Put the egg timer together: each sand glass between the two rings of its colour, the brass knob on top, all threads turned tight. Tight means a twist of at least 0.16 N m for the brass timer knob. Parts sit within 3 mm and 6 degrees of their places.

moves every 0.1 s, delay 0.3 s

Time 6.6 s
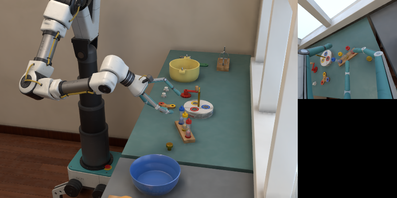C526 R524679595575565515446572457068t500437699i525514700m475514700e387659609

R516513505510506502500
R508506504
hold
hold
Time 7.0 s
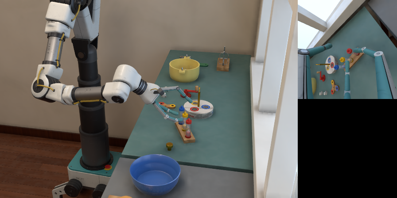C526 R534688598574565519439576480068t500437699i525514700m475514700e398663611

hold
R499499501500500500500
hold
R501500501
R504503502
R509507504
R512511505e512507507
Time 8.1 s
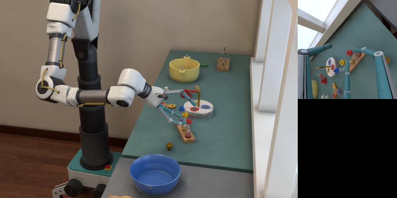C526 R538691599574564520438576483068t500437699i525514700m475514700e402666613

R506503503
R503501502
hold
hold
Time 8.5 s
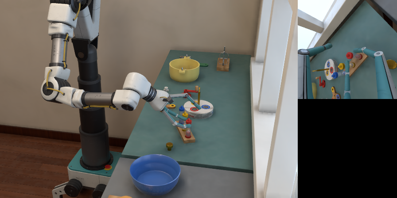C526 R543696600574564520438577484068t500437699i525514700m475514700e406667615

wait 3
R498498502
hold
R498498502
hold
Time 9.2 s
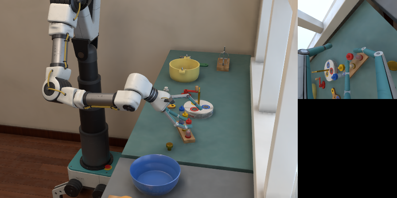C526 R544696600574564519438577484068t500437699i525514700m475514700e407668615

hold
Ri494497500m506497500
Ri493496499m507496499
Ri493496499m507496499
Ri493496499m507496499
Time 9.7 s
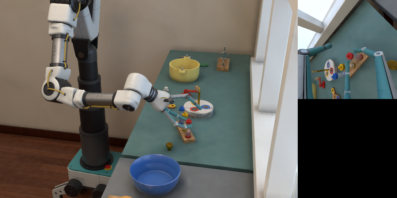C526 R543696600574564519438577484067t500437699i525514700m475514700e407668615

Ri494496499m506496499
Ri494496499m506496499
Ri493497499m507497499
Rm507499499
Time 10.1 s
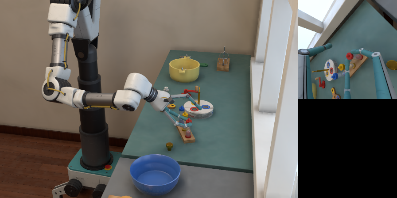C526 R543696600574564519438577484055t500437699i517510699m483510699e407668615

Ri493499499
hold
Rm507499499
hold
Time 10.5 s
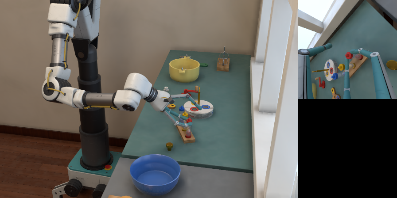C526 R543696600574564519438577484053t500437699i516507699m484508699e407668615

hold
R499494501
R499489501
R501481502
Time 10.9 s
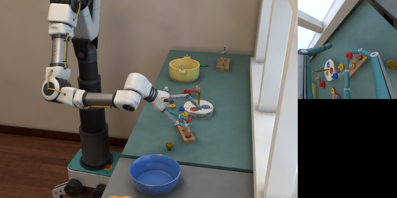C526 R543696600574564519438577484053t500437699i516508700m484508700e407668615

R504476504
R511475509
R517478517
R522485529e521504504
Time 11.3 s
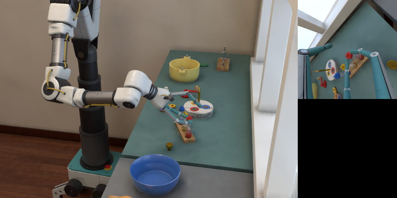C526 R544692600574564519438577484053t500437699i516508700m484508700e407667614

R523492541
R523496551
R522497556
R521498558500499499500e520512520
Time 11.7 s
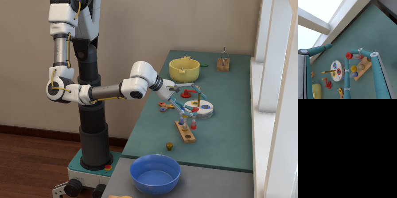C526 R549686605574564519438576484053t500437699i516508700m484508700e412666612

R518498558e519513522
R510499559e512513523
R500498558e505512522
R490498555e496511521
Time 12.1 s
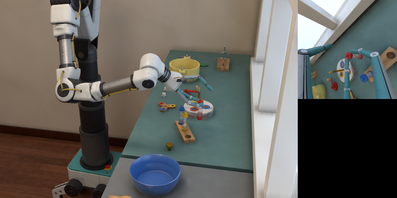C526 R558686625574564520438577484053t500437699i516508700m484508700e419669618

R484498551
R485498540
R488499528
R493499516
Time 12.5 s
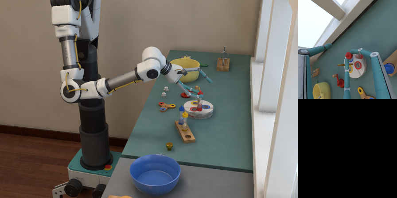C526 R558686645574564520438577484053t500437699i516508700m484508700e422674626

hold
hold
hold
R499501501
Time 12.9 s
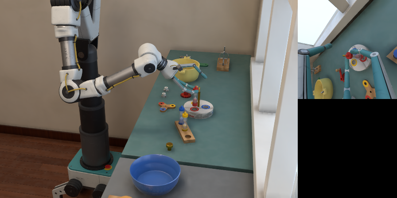C526 R554686654574564520438577484053t500437699i516508700m484508700e420676630

R499503501
R499506502
R499508502
R499510502
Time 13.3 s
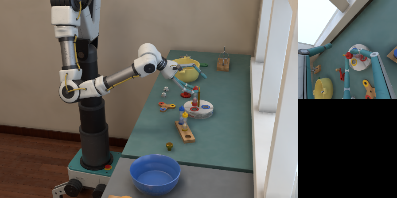C526 R554686654574564520438577484053t500437699i516508700m484508700e419677630

R499510501
R499510501
R499510502
R499508502
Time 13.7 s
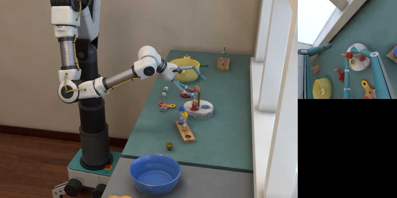C526 R554689654574564520438577484053t500437699i516508700m484508700e418677631

R499506502
R499503501
hold
hold
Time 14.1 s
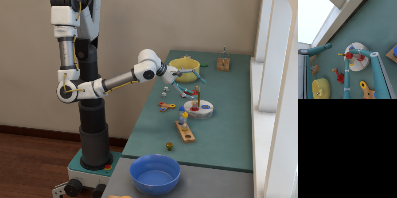C526 R554693654574564520438577484053t500437699i516508700m484508700e417677632

Ri506503500m494503500
Ri505503499m495503499
hold
Ri506504500m494504500
hold
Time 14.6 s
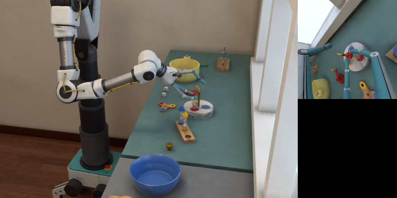C526 R554693654574564520438577484053t500437699i517507700m484508700e416677632

Ri503503500
Ri501502500m499502500
hold
hold
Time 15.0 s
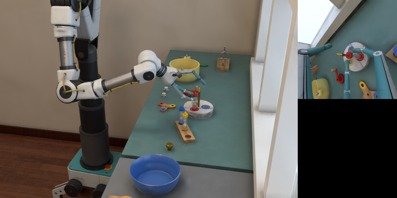C526 R554694654574564520438577484065t500437699i524512699m476512699e416677632

R499495501
R499490501
R498481500499501500500
R496473498e506498496
R490470491499503500500
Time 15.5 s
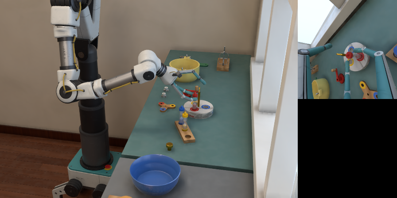C526 R554693654574564520438577484067t500437699i525514699m475514699e416677632

R483473483500504500500
R473482473500506500500
R466490465500507500500
R462498461500507500500
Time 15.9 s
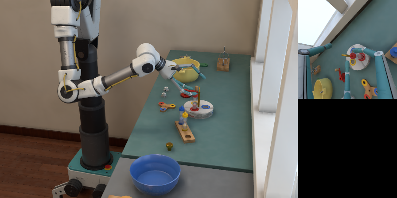C526 R552685652575564518438577484067t500437699i525514699m475514699e418677631

R462504460500507500500e454491492
R465512463500506500500
R470517469500506500500
R477518477499505501500
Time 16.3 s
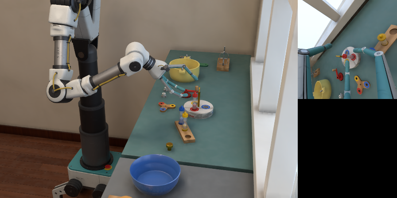C526 R543682641576564513437577489067t500437699i525514699m475514699e407674626

R484514485
R492508492499502500500
hold
hold
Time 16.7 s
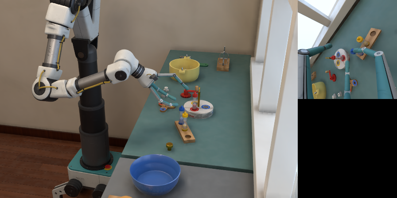C526 R531687628576564507436577494067t500437699i525514699m475514699e393672626

hold
hold
hold
R503501502
R507504503501500500500
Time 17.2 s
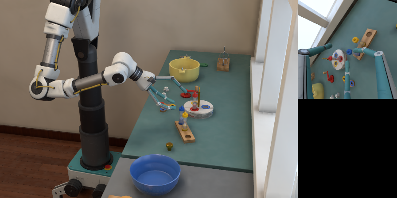C526 R530689626576564506436577494067t500437699i525514699m475514699e390672627

R512509503
R514512503
R515512503
R514511503
R511508502
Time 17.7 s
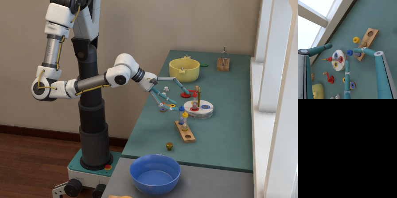C526 R533691627576564506436577495067t500437699i525514699m475514699e392672627

R508506502
hold
R501501501
hold
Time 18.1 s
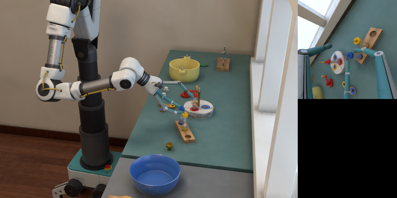C526 R537695627576564507436577495067t500437699i525514699m475514699e396674628

hold
hold
Ri495498501m506497500
Ri494497500m507496499
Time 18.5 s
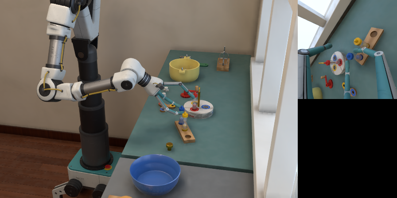C526 R538696627576564507436577495067t500437699i525514699m475514699e397674628

Ri493496500m507496500
Ri493496499m507496499
Ri493496499m507496499
Ri493496499m507496499
Ri492496499m508497499
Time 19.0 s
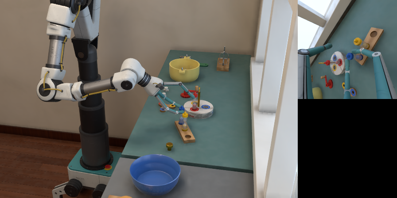C526 R538696627576564506436577495057t500437699i519511699m482510699e397674628

Ri492498499m507498499
hold
hold
R500494502
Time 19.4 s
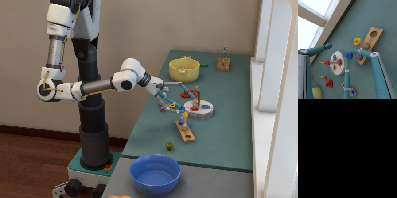C526 R538696627576564506436577495053t500437699i517507700m484507700e397674628

R500489502
R501480502
R503473503
R511465507500499500500
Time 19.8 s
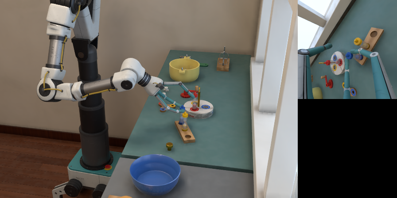C526 R538695627576564507436577495053t500437699i517508700m484507700e397674628

R520462512e535500492
R531462519500498500500e548501494
R539465524500498500500e556500498
R545474529500497500500e558500503
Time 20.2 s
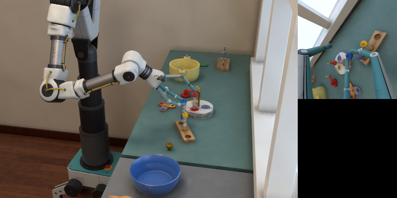C526 R540686628576564507436577495053t500437699i517508700m484507700e401673626

R548483532500497500500
R550492535500497500500
R549496536
R540503536500498500500
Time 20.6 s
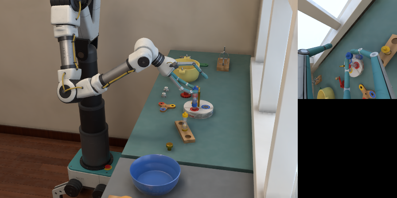C526 R554676636576564509436577493053t500437699i517508700m484507700e419674625

R527510535500497500500
R509519533e502507518
R494525530499498499500e486511517
R487524524e480511514
